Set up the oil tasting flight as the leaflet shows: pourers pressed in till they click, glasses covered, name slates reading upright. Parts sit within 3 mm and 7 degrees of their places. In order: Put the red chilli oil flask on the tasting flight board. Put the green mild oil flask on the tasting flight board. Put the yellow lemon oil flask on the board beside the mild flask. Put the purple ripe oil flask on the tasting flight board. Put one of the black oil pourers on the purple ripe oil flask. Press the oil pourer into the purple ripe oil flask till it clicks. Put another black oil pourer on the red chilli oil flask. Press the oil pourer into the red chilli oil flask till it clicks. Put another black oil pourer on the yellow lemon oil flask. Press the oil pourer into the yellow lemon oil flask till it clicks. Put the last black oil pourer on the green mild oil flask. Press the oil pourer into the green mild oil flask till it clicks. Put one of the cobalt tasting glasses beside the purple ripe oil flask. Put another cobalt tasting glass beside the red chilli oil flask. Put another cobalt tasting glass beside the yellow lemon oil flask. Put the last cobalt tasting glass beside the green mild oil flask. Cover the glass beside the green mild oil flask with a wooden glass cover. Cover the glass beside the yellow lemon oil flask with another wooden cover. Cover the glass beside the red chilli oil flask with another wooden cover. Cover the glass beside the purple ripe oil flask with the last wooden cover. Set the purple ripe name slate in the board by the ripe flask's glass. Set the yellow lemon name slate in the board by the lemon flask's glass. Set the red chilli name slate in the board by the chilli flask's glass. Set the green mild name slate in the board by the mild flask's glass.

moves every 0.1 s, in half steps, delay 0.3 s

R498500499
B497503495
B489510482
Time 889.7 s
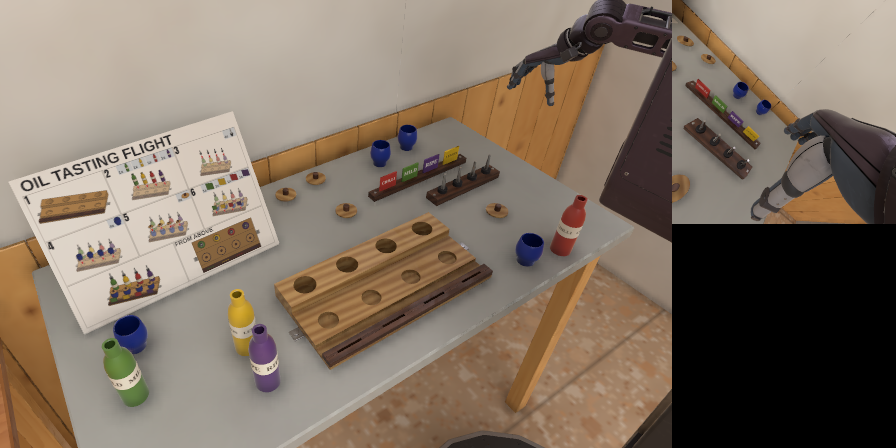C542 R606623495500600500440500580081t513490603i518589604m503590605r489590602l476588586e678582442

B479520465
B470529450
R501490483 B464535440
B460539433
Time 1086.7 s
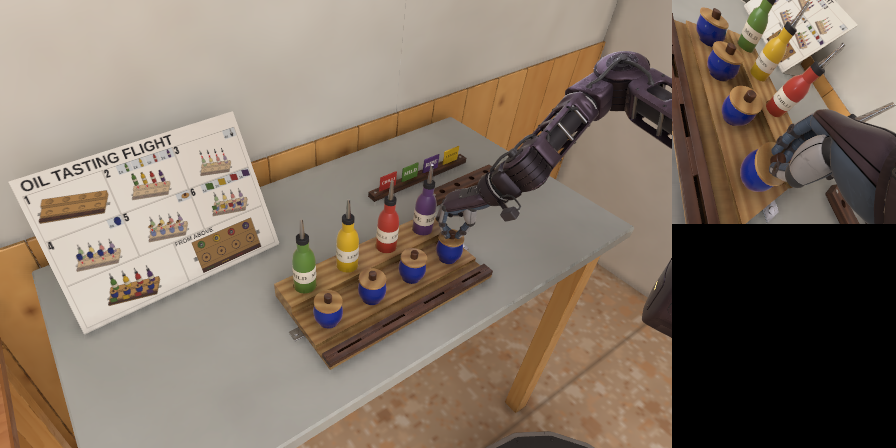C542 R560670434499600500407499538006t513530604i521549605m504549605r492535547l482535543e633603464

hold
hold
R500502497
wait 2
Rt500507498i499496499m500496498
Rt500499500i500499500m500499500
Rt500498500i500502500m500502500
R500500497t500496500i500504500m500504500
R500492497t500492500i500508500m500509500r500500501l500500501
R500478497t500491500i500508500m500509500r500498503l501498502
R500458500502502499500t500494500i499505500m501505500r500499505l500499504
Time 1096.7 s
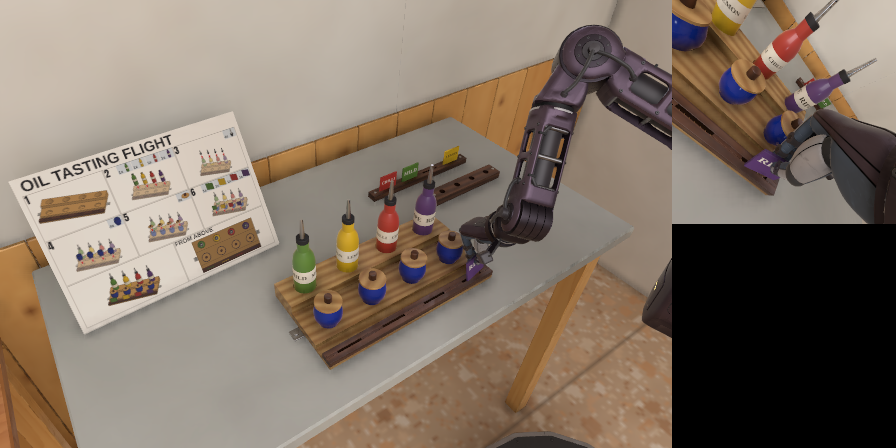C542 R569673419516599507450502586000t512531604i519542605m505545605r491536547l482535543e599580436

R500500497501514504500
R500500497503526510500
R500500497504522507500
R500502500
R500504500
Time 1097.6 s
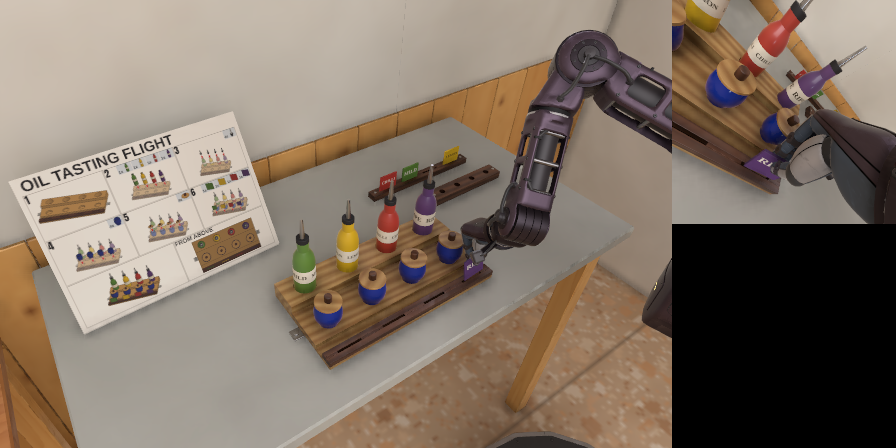C542 R568673420512599506461499592000t512531604i519542605m505545605r491536547l482535543e598582435

R502506499
Rt505515494i499496498
hold
hold
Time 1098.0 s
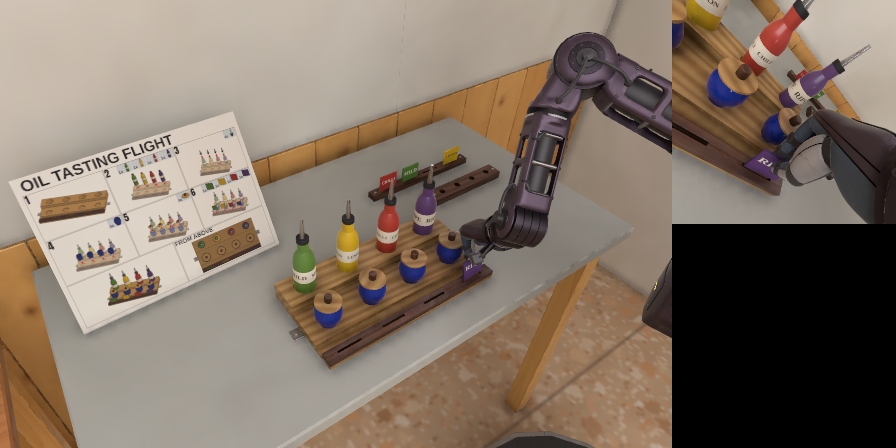C542 R568674420512599506461499592000t512531604i519542605m505545605r491536547l482535543e597583435

R498500494504500505500
R498500491506500508500e492510494
R501504492506500511500e494512499
R507508496500500513500
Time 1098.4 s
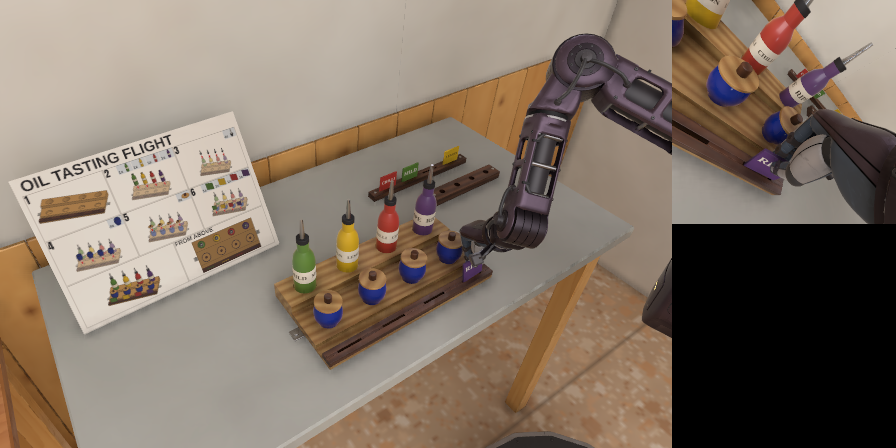C542 R568675420512599506461499592000t512531604i519542605m505545605r491536547l482535543e597584435

R511512501496500517500
R513514503493500516500e507502512
R508510501496502511500e501498502
R502502499
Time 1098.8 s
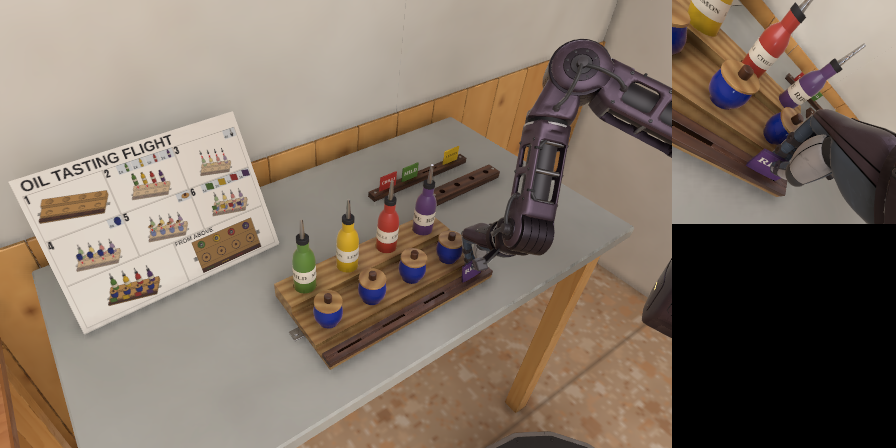C542 R568676419506599509461494592000t512531604i519542605m505545605r491536547l482535543e596586435

R500498497500500500500
hold
hold
R499500498t502507498i500498500m500497499
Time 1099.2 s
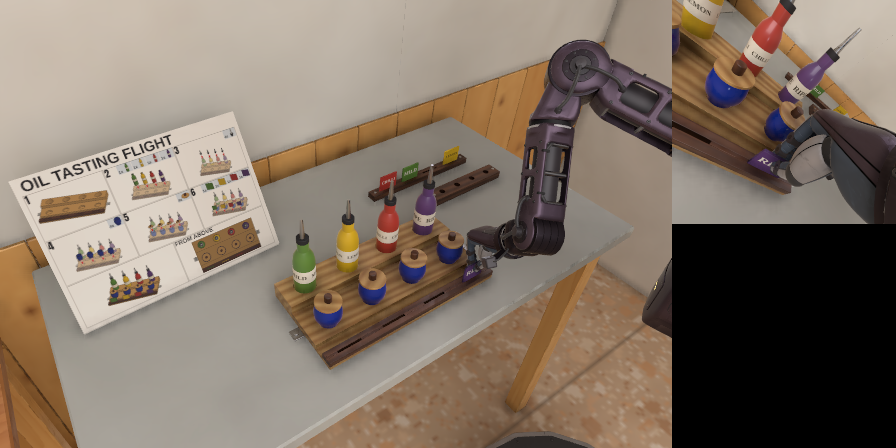C542 R570678419498600506463493592000t512531604i519542605m505545605r491536547l482535543e597586436

R499500498t499500500i500501500m500499500
Rt500498500i500502501m500502500
R502498499t500496500i499503501m500504500
R502490499t501492500i499511501m500509500r500500501l500500501
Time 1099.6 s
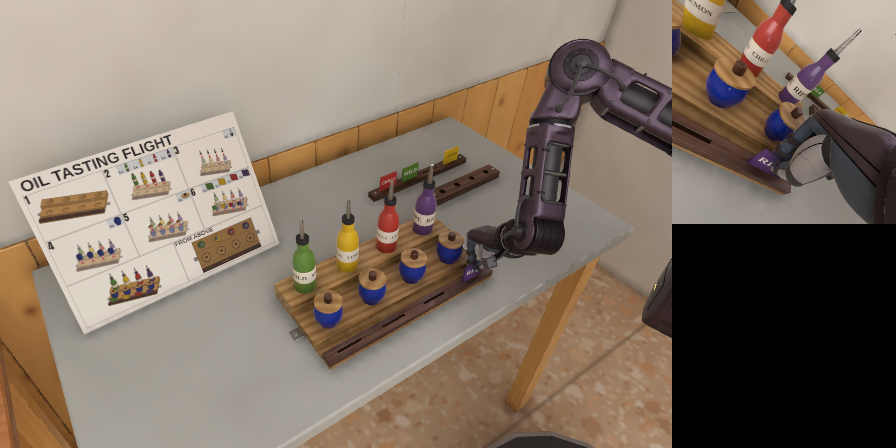C542 R570677419498600506462494592000t512531604i520542606m505545605r491536547l482535543e597586436

R500478500i500513500m500508500r501497503l501498503
R500464503t500498500i500507499m500505500r500499504l500499503
R500452510t500501500r500498504l501498504
R504442536500498500500r500500505l500499504e546442522
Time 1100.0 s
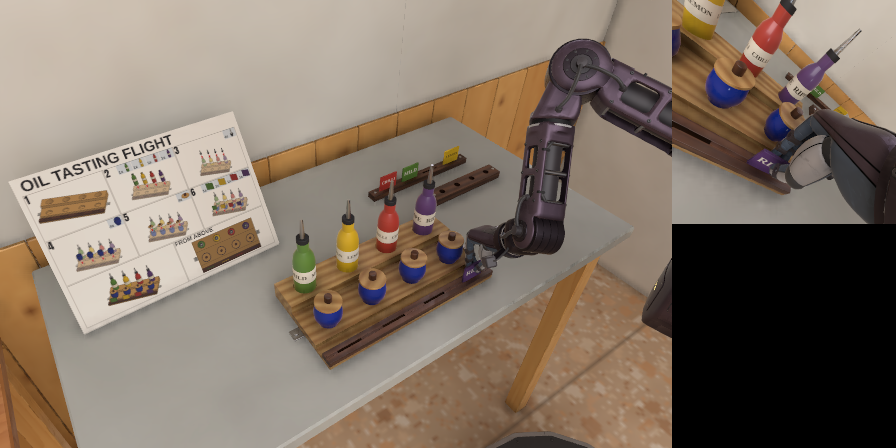C542 R570677419498600506462494592009t512527604i519547607m506549605r491536547l482535543e598585436

R505438566500496500500i501500499
R507444587499496498500l500500502
R507454600497496500500r500500502
R507464603497494500500
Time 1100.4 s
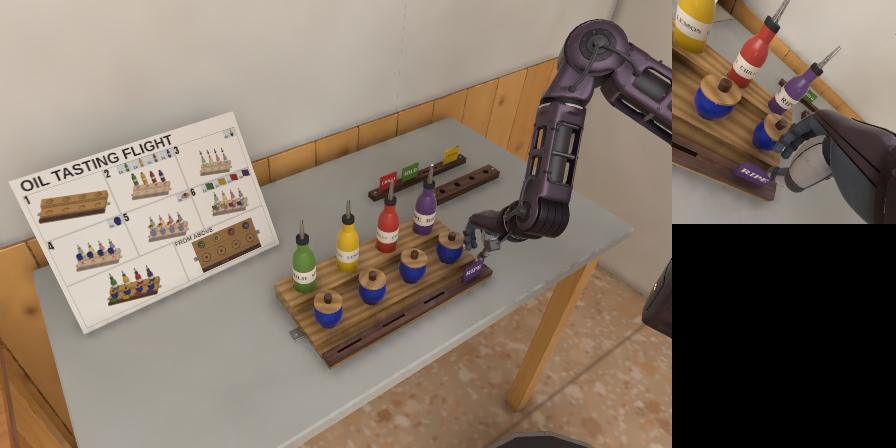C542 R570668423498600506462494592017t512524604i519554606m506554605r492534552l482533547e603577439

R507468606500494500500e597502558
R508474607500494500500e600530563
R508478607500494500500e600552563
R508484610499494498500e594562555
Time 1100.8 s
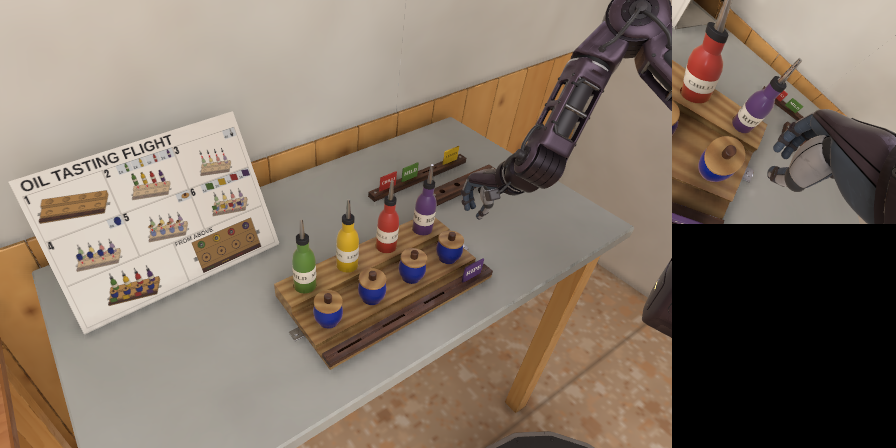C542 R571658442498600504459496591017t512525604i520554605m506554605r492534555l482533549e621570449

R508486610499494498500e578564542
R508492610500494500500e567560531
R509496609500494500500e548550520
R508500610500494500500e535546515
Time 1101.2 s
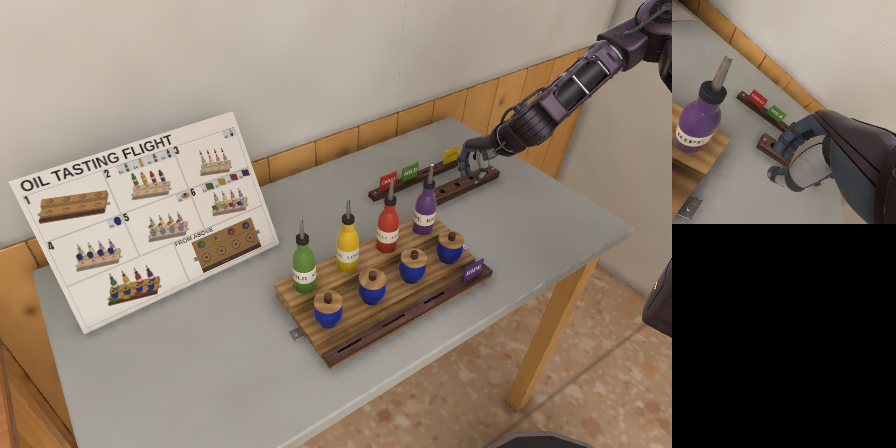C542 R573654465498600503455497589017t512525604i520554605m506554605r492534555l482533549e641578461

R506504609500494500500e520534509
R506510609500494500500e501530507
R507516606500494500500
R507528603500496500500
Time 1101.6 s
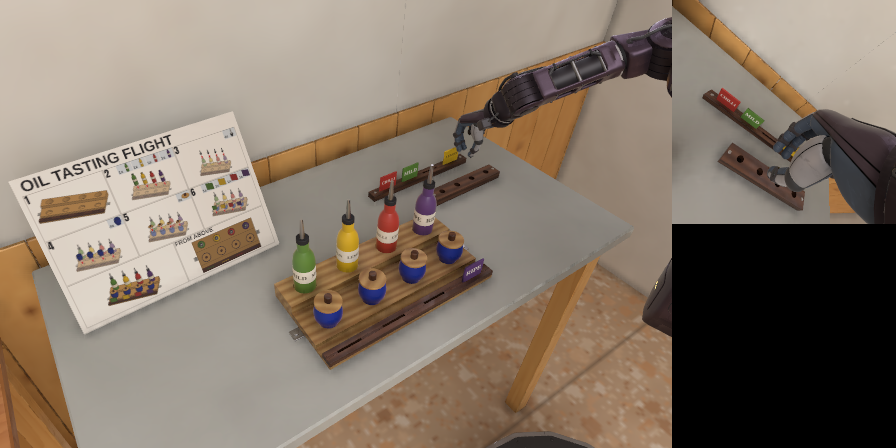C542 R575653488499600501451498587017t512525604i520554605m506554605r492534555l482533549e652589466

R506540599500496500500
R502554581500496500500
R500562560502496499500
R497558531
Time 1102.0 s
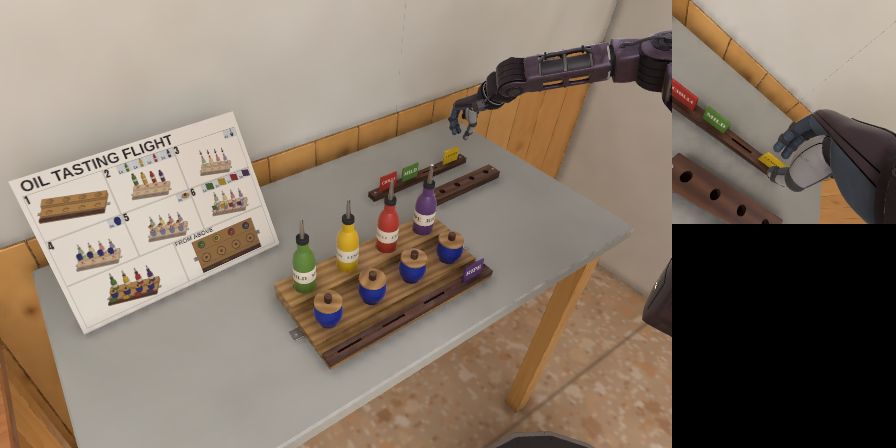C542 R577656510500600500448500585017t512525604i520554605m506554605r492534555l482533549e651595467

R498548510501498502500
R496528498
hold
hold
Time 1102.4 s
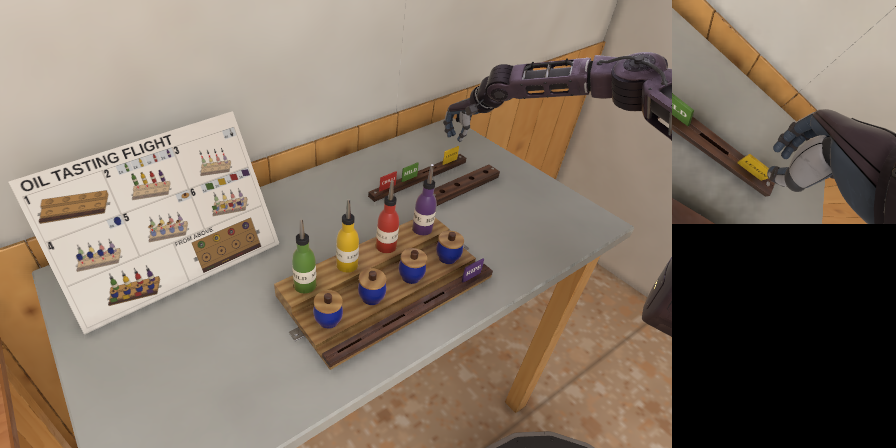C542 R578668524501600499446501584017t512525604i520554605m506554605r492534555l482533549e643605467

hold
hold
hold
hold
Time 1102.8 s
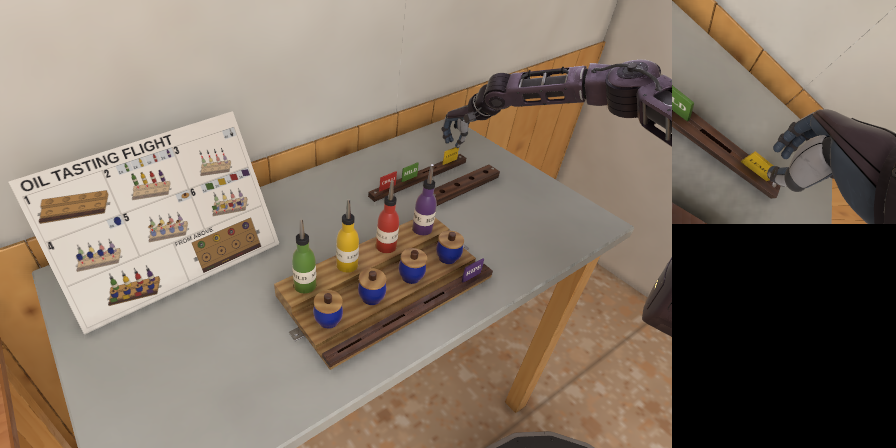C542 R578672524500600500446500584017t512525604i520554605m506554605r492534555l482533549e642607467

hold
R499496496
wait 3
R502516496502502499500
R500530497
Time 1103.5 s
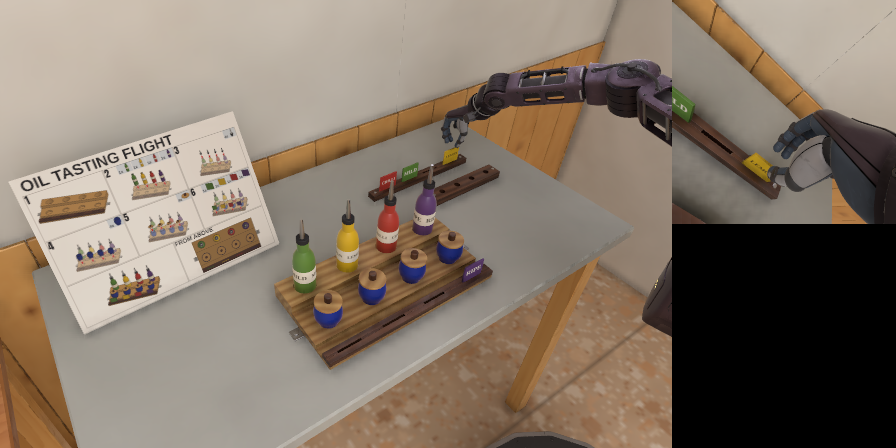C542 R577672524500600500445500584017t512525604i520554605m506554605r492534555l482533549e642607467

R500534497500502500500
R500526497e490510498
R500516497
R500504497
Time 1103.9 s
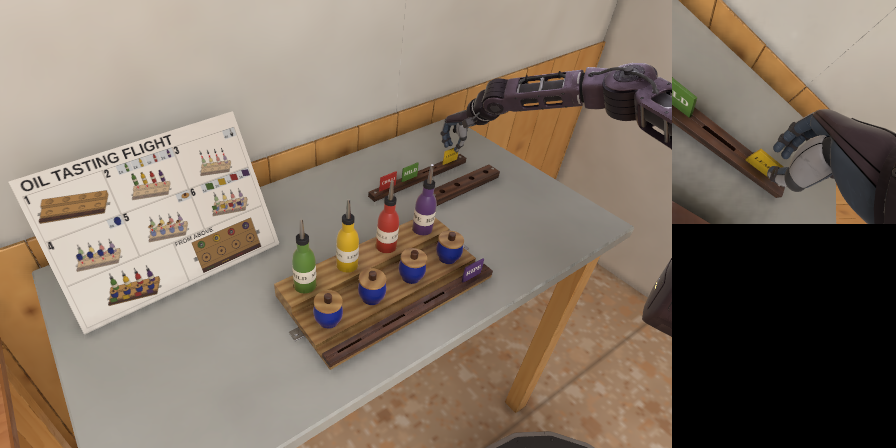C542 R577676524500600500446500584017t512525604i520554605m506554605r492534555l482533549e642609467

hold
hold
hold
Rt500504500i500496500m500495500
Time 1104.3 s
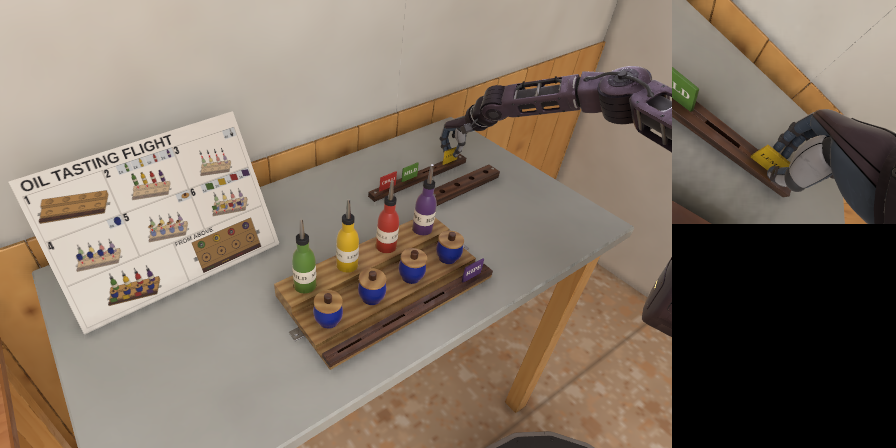C542 R577679524500600500447500585017t512525604i520554605m506554605r492534555l482533549e640610466

hold
Rt500504500i500495500m500495500
Rt500504500i500495500m500495500
Rt500504500i500495500m500495500
Rt500504500i500495500m500495500
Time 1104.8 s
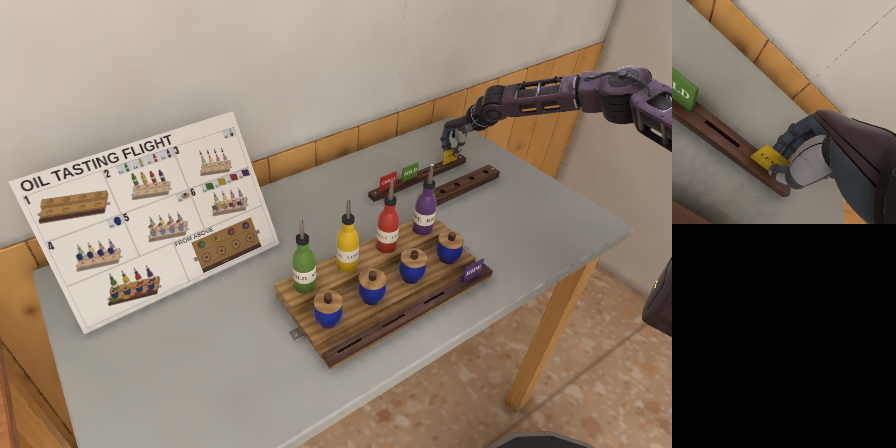C542 R577679524500600500447500585010t512528604i520551605m506550605r492534555l482533549e640610466

Rt500504500i500495500m500495500
Rt500503499i499499499m499498499
Rt501508497i498497498m499497497r500500498l501500499
Rt502514494i498496497m499495496l501500498
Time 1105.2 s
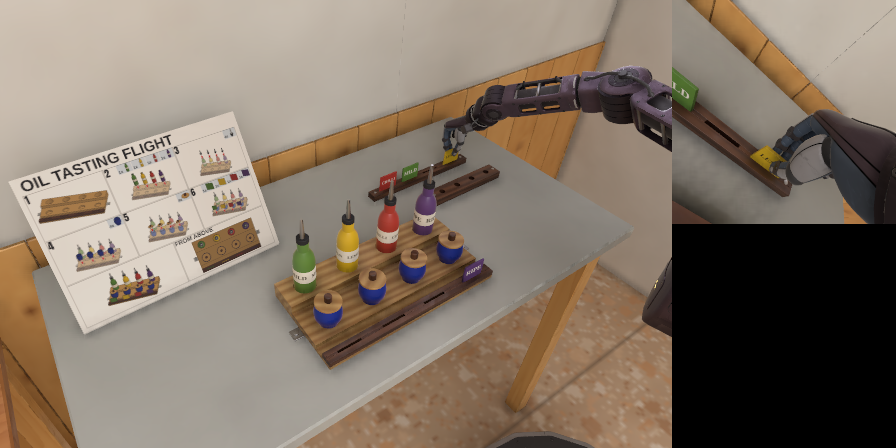C542 R577679524500600500447500585002t513531605i521545606m506545606r492534555l482533549e640610466

R500494497r500500497
R500486497i499494498m500493497l501500498
R500484497t501511496r500500498l501500498
Rr500500498
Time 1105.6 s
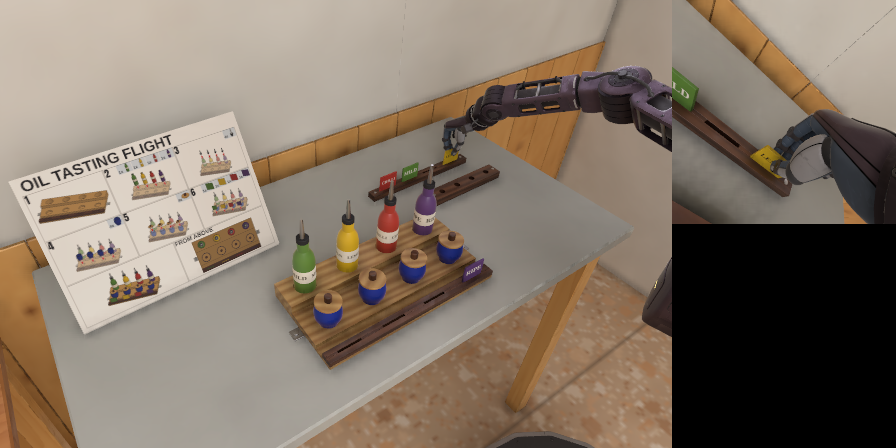C542 R577679524500600500447500585000t513533604i520545605m505545605r492534554l482533548e640610466

R500496497r500500498l500500498
hold
Rr500500498l500500498
R501494494
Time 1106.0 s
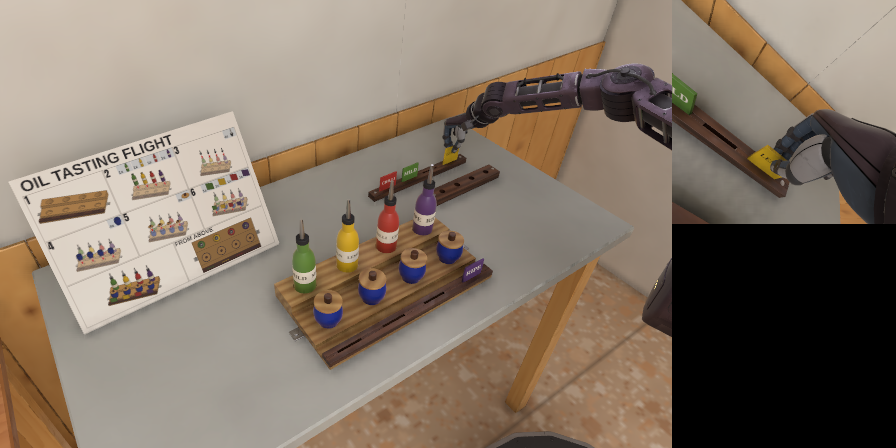C542 R577677524500600500447500585000t513533604i520545605m506545605r492534551l483533546e641609466

R501474492
R499450486500502500500i499495498r500501498l500501499
R495424468
R492412449500504500500
R491404435500504500500e530432499
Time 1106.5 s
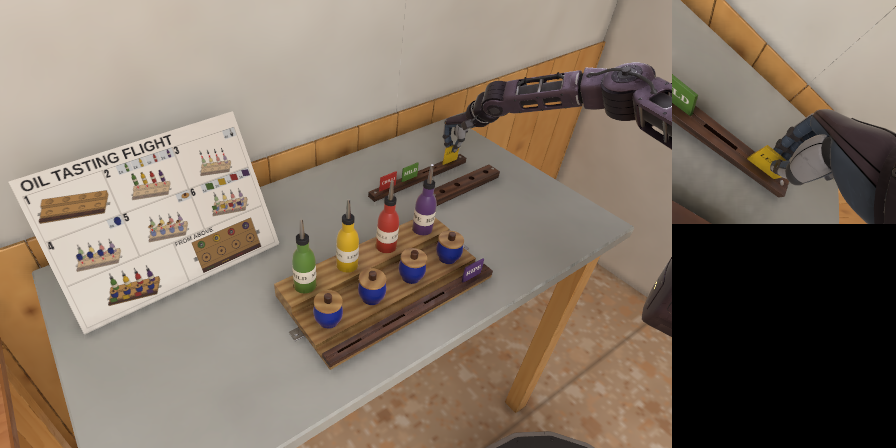C542 R577675524500600500447500585000t513533604i520545605m506545605r492534549l483533544e641608467

R489406429500506500500
R488408425499506498500r499501499l500501500
R485408422499506498500
R487410421499504498500
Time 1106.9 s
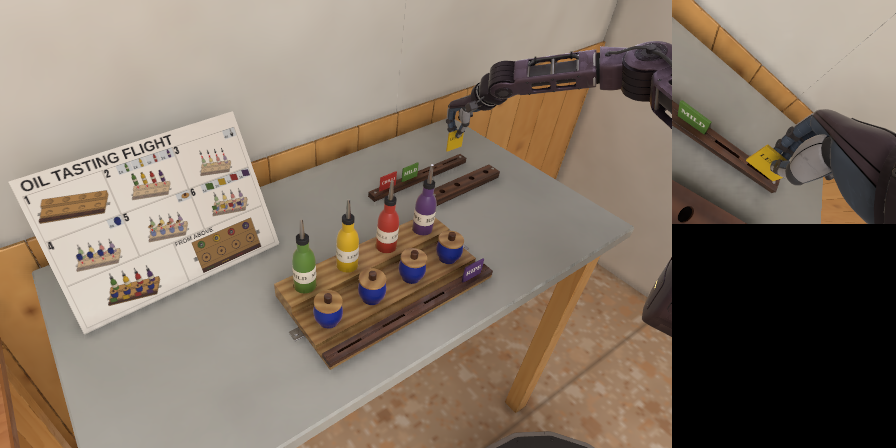C542 R576659515500600500449500586000t513533604i520545605m506545605r492534548l482534543e647597467

R487412421500504500500
R487412418500506500500e496444483
R487414418499506498500
R485418419499504498500e488438473
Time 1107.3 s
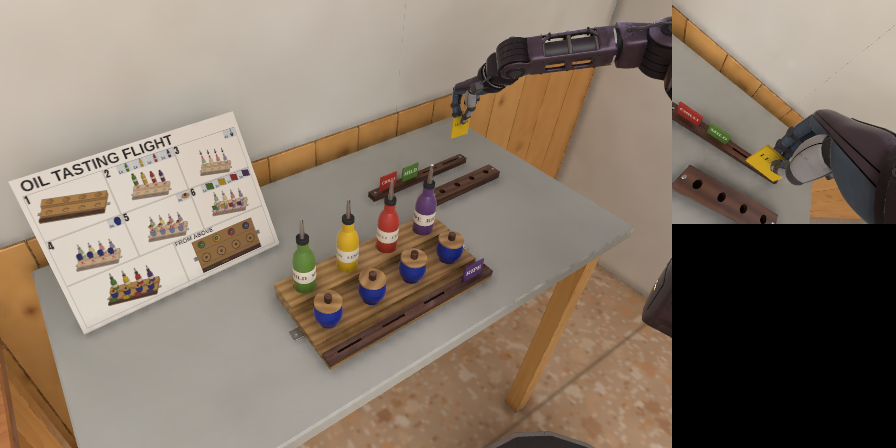C542 R573641501500600500452500588000t513533604i520545605m506545605r491535547l482535543e650586465

R487428428499502498500e486440470
R492454455e491458479
R496480480
hold
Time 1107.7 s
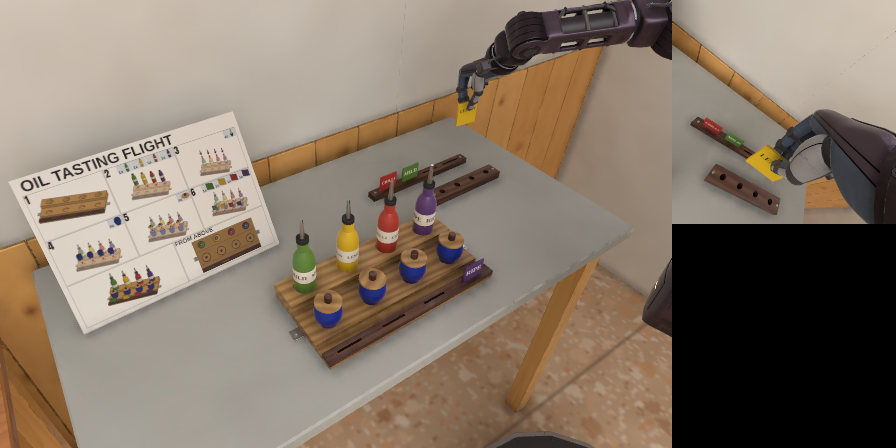C542 R571624485500600501455499589000t513533604i520545605m506545605r491535547l482535543e650575461

hold
hold
B500504504
B500516515
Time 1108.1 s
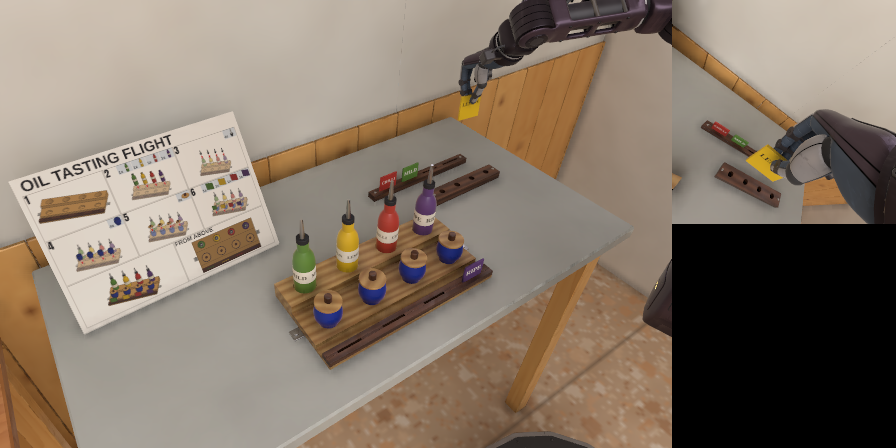C542 R570618480500600500456500590000t513533604i520545605m506545605r491535547l482535543e648569458

B500532530
B499546543
B498553550
B498552549
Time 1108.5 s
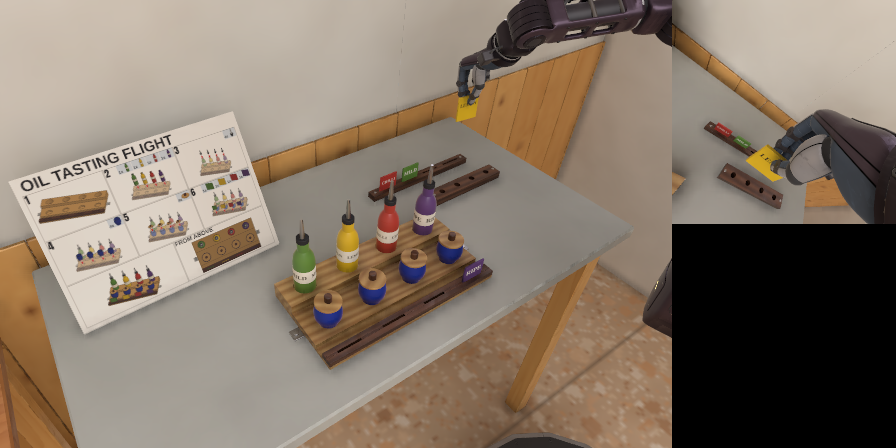C542 R567618477500600500454500589000t513533604i520545605m506545605r491535547l482535543e645569457

R508498502 B499544542
B500530529
B500513513
hold
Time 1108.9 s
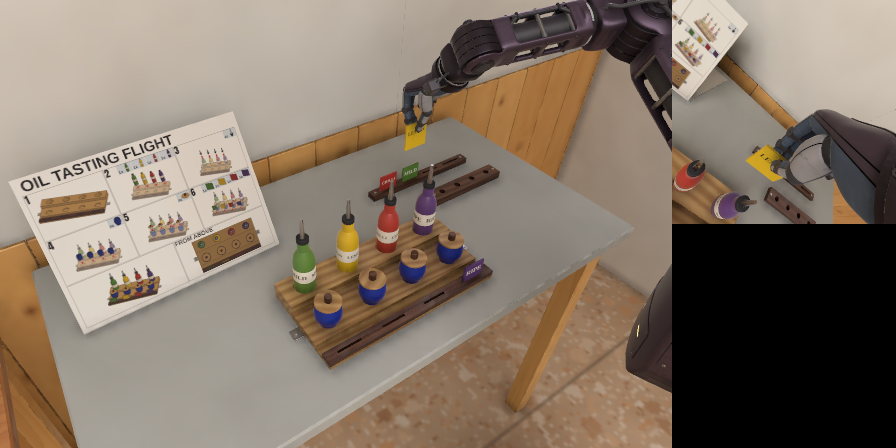C542 R535618448501600501442500582000t513533604i520545605m506545605r491535547l482535543e617569440

hold
hold
hold
hold
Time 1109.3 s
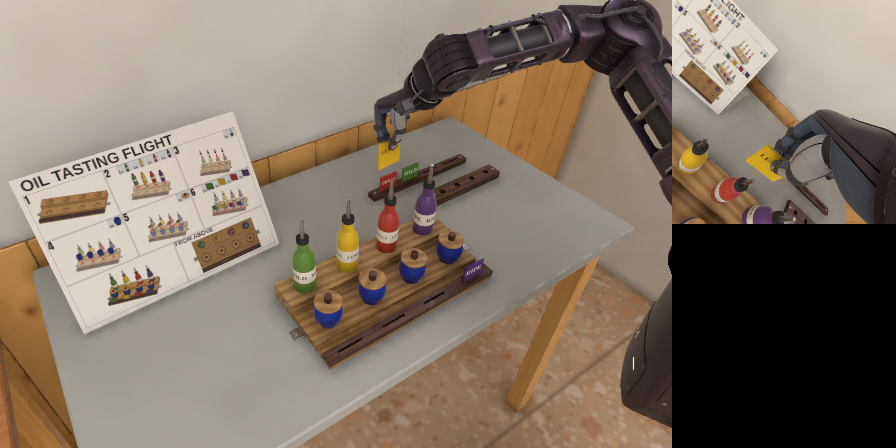C542 R525618437501600500438500579000t513533604i520545605m506545605r491535547l482535543e607569433

R500526466501502497500
R503554437
R501572416502504495500e458488477
R500576414503504492500e446484465
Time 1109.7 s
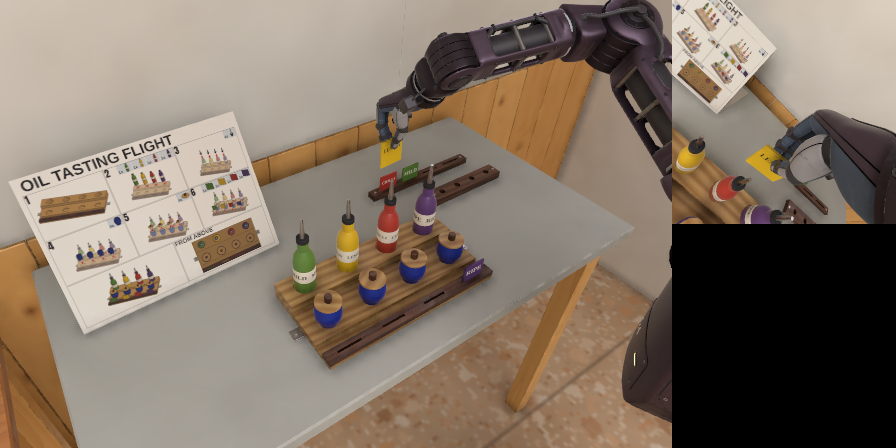C542 R526618438500600500438500579000t513533604i520545605m506545605r491535547l482535543e607569433

R501580411504506491500
R501582416503506492500
R500584419503504492500e424508454
R501586420502504490500e422510446
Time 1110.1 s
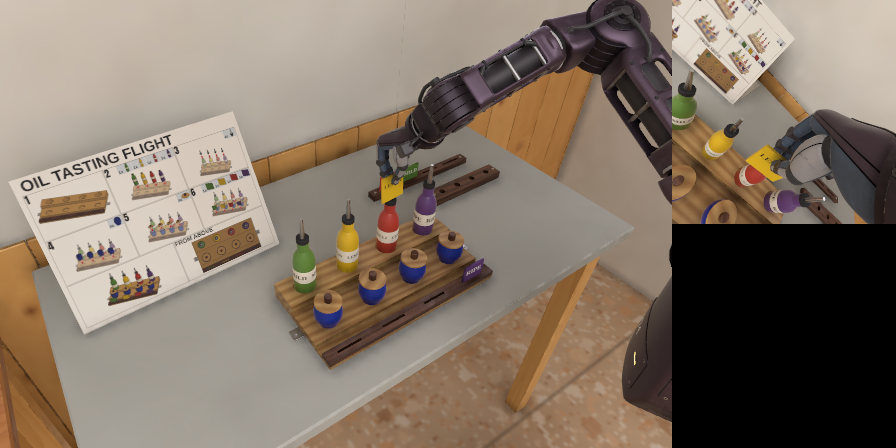C542 R526631424504600501440501580000t513533604i520545605m506545605r491535547l482535543e599568429

R503588419503506492500e420526447
R502588422501506493500e426544453
R501586434501504493500e432552457
R501580445502504495500e444554462
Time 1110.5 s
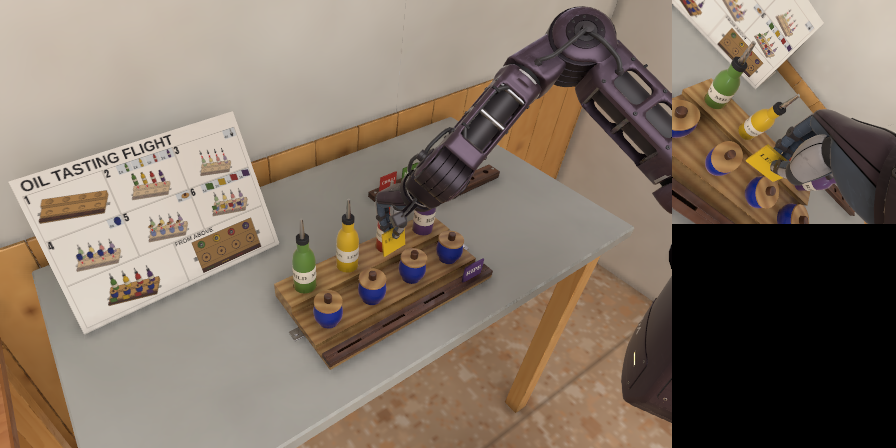C542 R526648407510599503443503582000t513533604i520545605m506545605r491535547l482535543e584570420

R502568461501502497500e457548470
R501552477
R502528490499500498500
hold
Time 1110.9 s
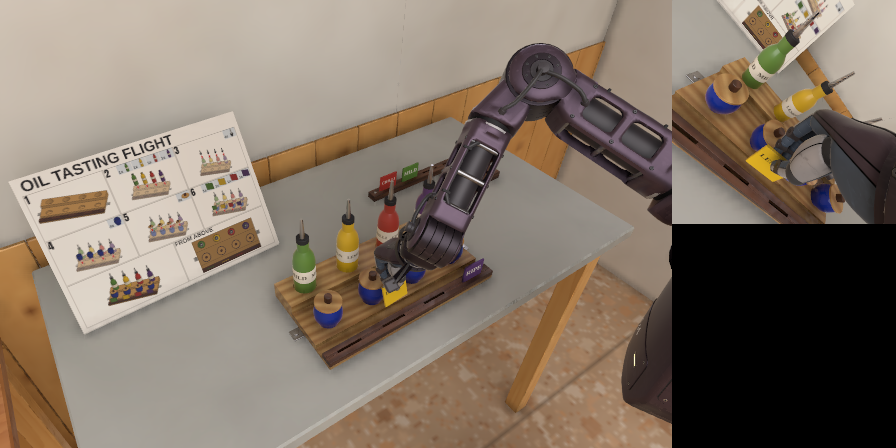C542 R526666394515599504447505584000t513533604i520545605m506545605r491535547l482535543e570580411

hold
hold
hold
hold
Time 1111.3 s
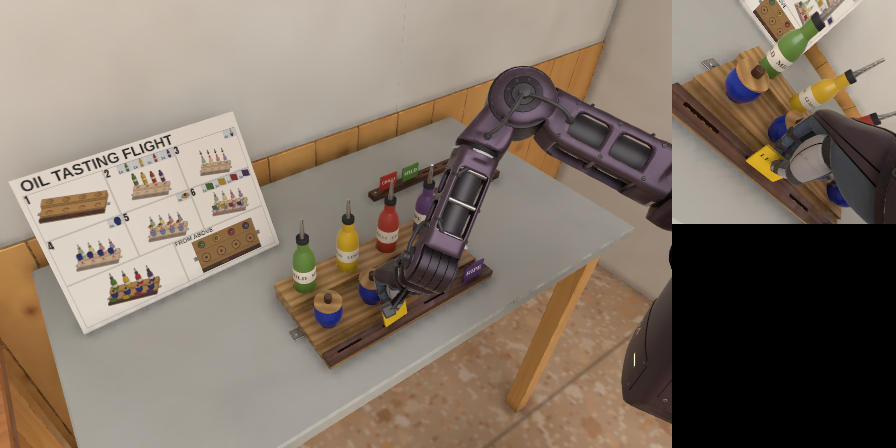C542 R526673391517599504447506585000t513533604i520545605m506545605r491535547l482535543e566585409

R500500500
hold
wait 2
R504498500503498505500
R504498500506494511500
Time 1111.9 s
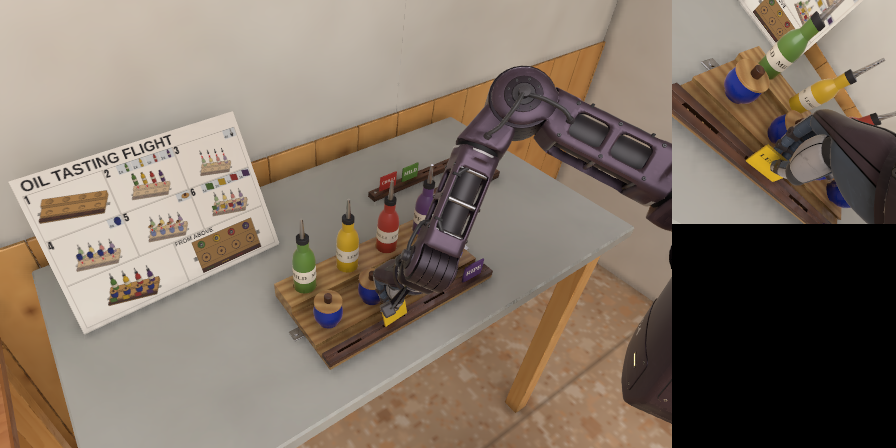C542 R526673391516599503447506585000t513533604i520545605m506545605r491535547l482535543e566585409

R504500500
R502502499
R500504500
R500504500
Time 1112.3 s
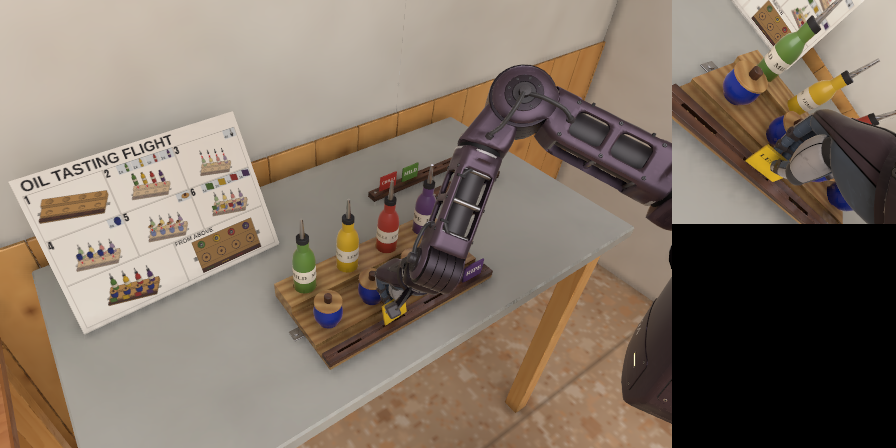C542 R527673392512599506445502583000t513533604i520545605m506545605r491535547l482535543e567585409

R500504500i499496499m499493496r500501500
R499504498
R499504498
R499504498
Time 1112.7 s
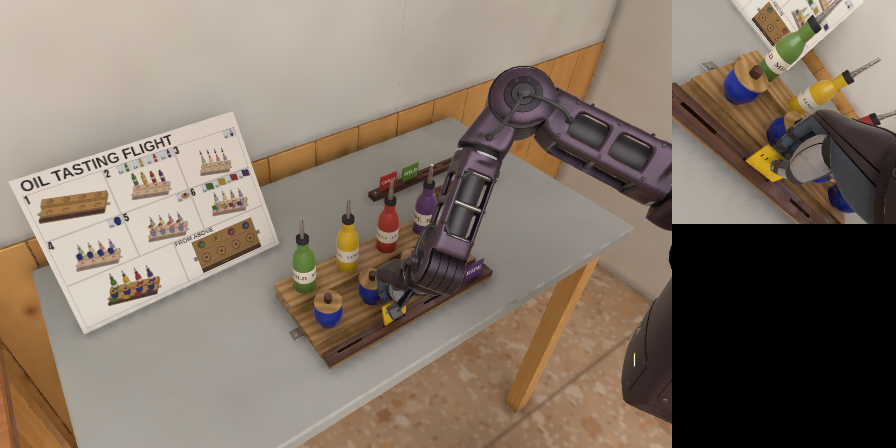C542 R527674392512599506445501583000t513533604i520545605m506545605r491535547l482535543e567585410

hold
R501502497
hold
hold
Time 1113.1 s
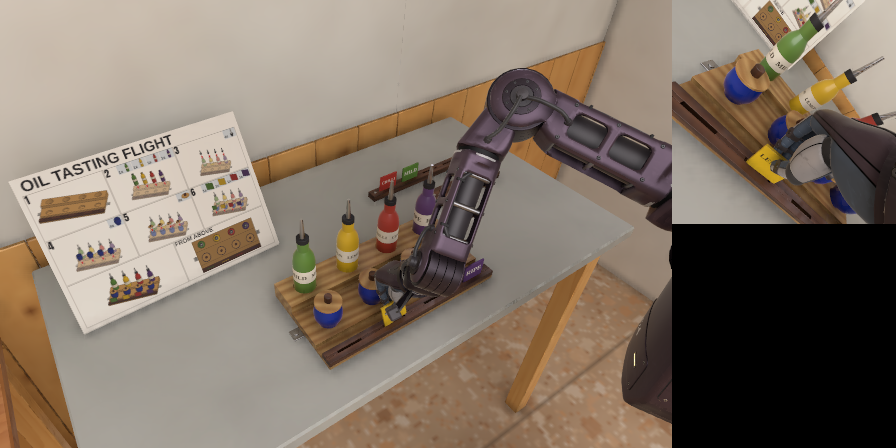C542 R526675392512599506445501583000t513533604i520545606m506544605r491536547l482535543e566586410

hold
R502498495505496509500
R500500491507492517500
R503504494505492518500
R507510496499496516500
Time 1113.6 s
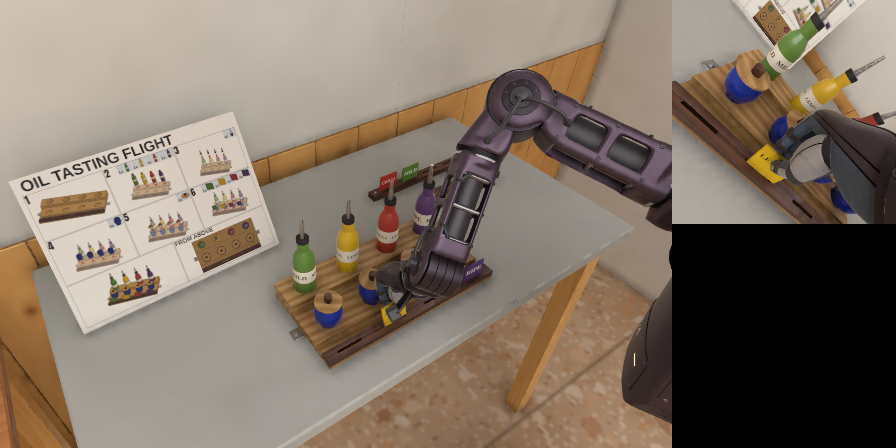C542 R526675392512599506445501583000t513533604i520545606m506544605r491536547l482535543e566586410

R512512501496500518500
R511512503493502517500
R508508503
R504504498497500504500e501500502
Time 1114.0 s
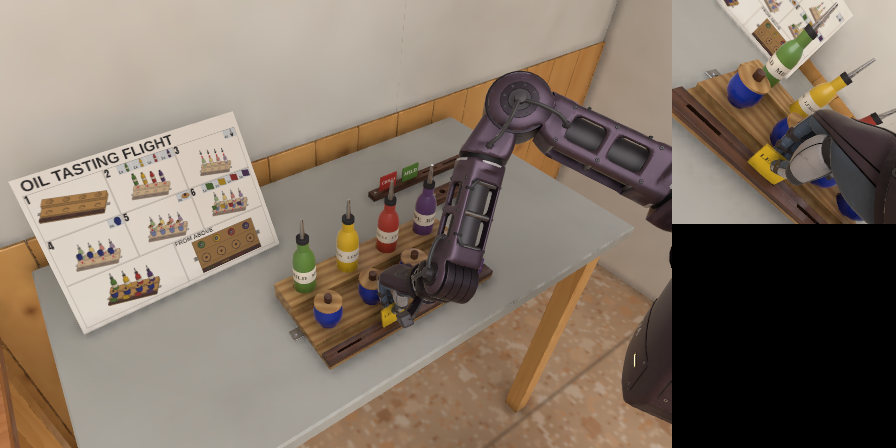C542 R527676392500600509441493581000t513533604i520545606m506544605r491536547l482535543e566587410

hold
hold
hold
hold
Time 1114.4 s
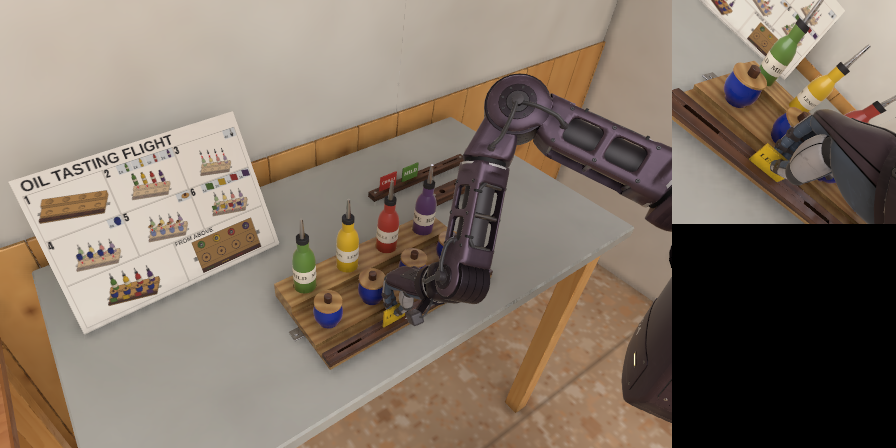C542 R528678392493600506443491581000t513533604i520545606m506544605r491536547l482535543e567589413

hold
R499502498
hold
hold
Rt500508497i499496498m499495498
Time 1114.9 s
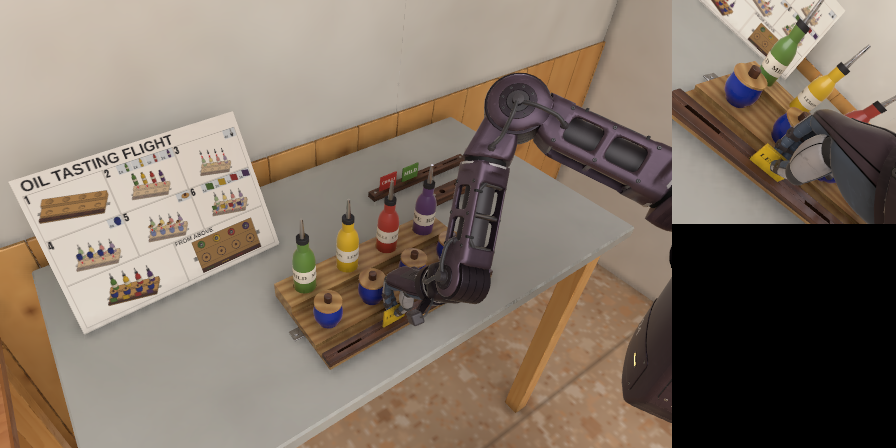C542 R528678392492600506443491581000t513533604i520545606m506544605r491536547l482535543e567589412

Rt500503499i500499499m500498499
Rt500499500i500501500m500501500
R502500499t500497500i500503500m500503500
R501490497t500495500i500505500m500505500
R499478498t500492500i500509500m500509500r500500501l500499501
R499460498t500495500i500507500r500497503l500499505
R500444500m499504500r500498505l500499504
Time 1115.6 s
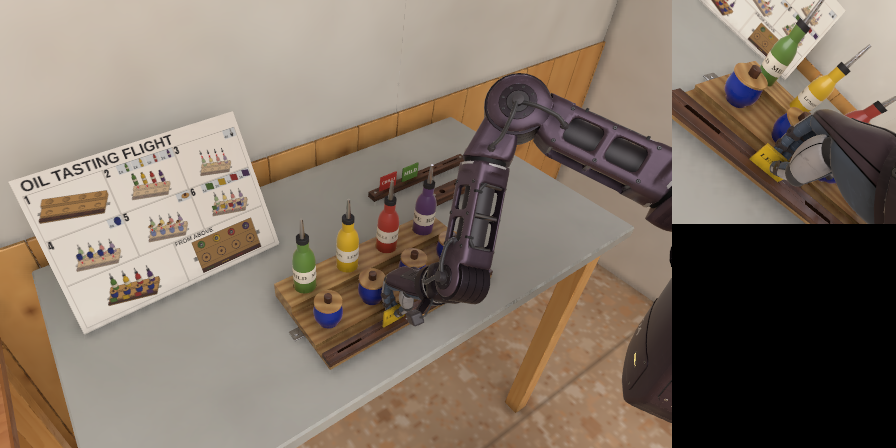C542 R528678392493600506443491581003t513531604i520546605m506546605r491536547l482535543e567589412

R498422505i500501500r500499503e529436503
R495404512r500500502l500500501e541424505
R490396523499500498500r500500502l500500501e554424512
R485396537l500500501e561432518
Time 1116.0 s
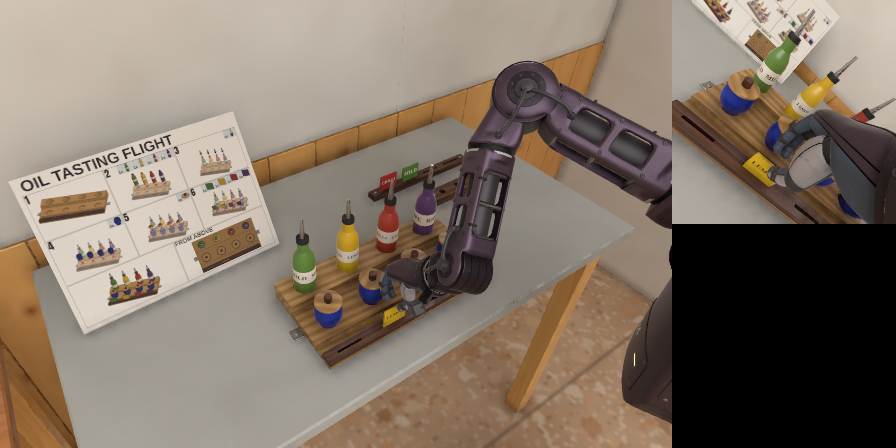C542 R528671392492600506443491581017t513525604i520554605m506554605r491534550l482533547e570584413

R480406553499502498500r500500502l500500501e563448526
R477416568499502498500r500500502l501500501e558466528
R474434584e552484531
R473448595499500498500e546496532
